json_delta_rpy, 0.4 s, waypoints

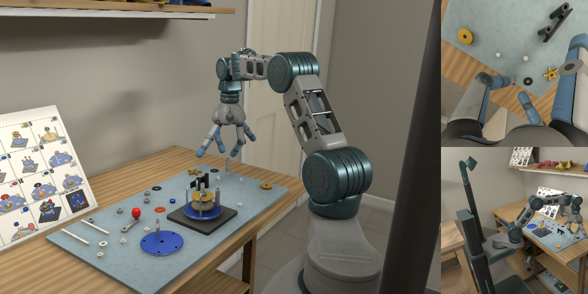R 559 -339 93, 0 0 -100, 99 -16 0, 28, tips 0 -23 158, 124 0 138, 0 23 158, -124 0 138. Base. Camera -105 641 507, 55 -77 -32, -81 -58 2

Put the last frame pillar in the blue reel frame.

{"arm": {"position": {"x": -0.4, "y": -1.9, "z": -47.5}, "rotation": {"roll": -0.3, "pitch": -0.2, "yaw": -0.1}, "thumb": {"thumb_x": 0.0, "thumb_y": -0.1, "thumb_z": 0.0}, "index": {"index_x": -0.5, "index_y": 0.0, "index_z": 0.3}, "middle": {"middle_x": 0.0, "middle_y": 0.5, "middle_z": 0.4}, "ring": {"ring_x": 0.1, "ring_y": 0.0, "ring_z": 0.5}}, "base": {"forward": 0.2, "left": 0.0, "turn_left": 0.0}}
